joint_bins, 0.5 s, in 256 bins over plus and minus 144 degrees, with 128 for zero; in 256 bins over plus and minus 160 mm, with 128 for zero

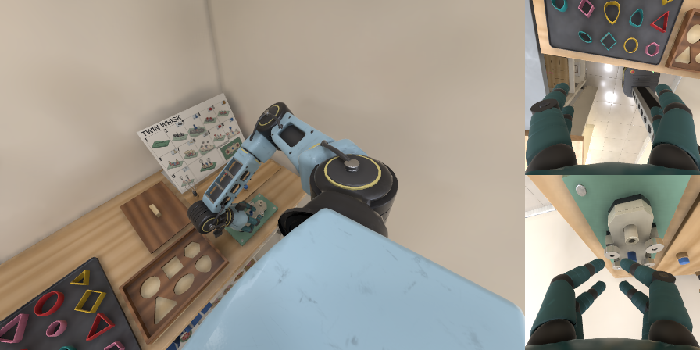R joints 74 44 -118 113 -112 101 -80, 292 -295 84, -24 -62 -75, 93 -37 0, 20, tips 19 -18 131, 19 18 131, -19 17 131, -19 -18 131. L joints -46 80 55 132 90 -101 125, 328 364 288, 0 0 -100, 0 -100 0, 112, tips 19 66 131, 19 -66 131, -19 -66 131, -19 66 131. Torso joints 874. Base. Head -56 51. Camera 96 -62 689, 35 -53 -77, -83 -56 0

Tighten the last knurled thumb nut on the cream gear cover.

131 134 124 137 117 122 118 19 128 131 128 128 124 128 128 125 128 128 132 128 128 128 128 128 128 128 128 255 128 128 128 128 128 128 128 128 128 128 128 128 128 128 128 128 128 128
